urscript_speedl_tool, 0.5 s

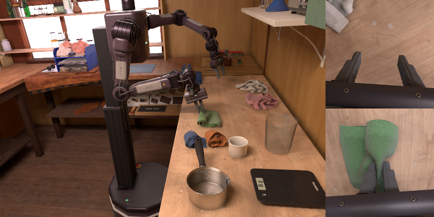R 166 567 1166, 28 96 -3, -95 29 11, 10. L 360 502 1585, 30 95 -4, -64 17 -75, 60. Base. Camera 1514, -3 42 91, 100 7 0

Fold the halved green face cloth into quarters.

speedl(in_tool([0.000, 0.066, 0.030, 0.23, 0.00, 0.00]), a=5) # right
rq_move(240) # right
speedl(in_tool([0.000, 0.000, 0.000, 0.00, 0.00, 0.00]), a=5) # left
rq_move(115) # left
set_base([0.000, 0.000, 0.000])
